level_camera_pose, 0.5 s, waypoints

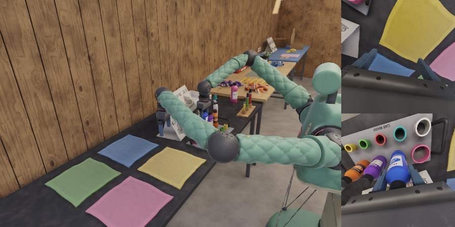R 189 626 1370, 0 100 0, -60 0 -80, 54. L -61 591 1159, 0 100 0, -32 0 -95, 110. Base. Camera 774, -2 39 92, 100 5 0
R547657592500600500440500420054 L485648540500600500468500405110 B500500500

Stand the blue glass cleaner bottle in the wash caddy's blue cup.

R547660592500600500440500420048
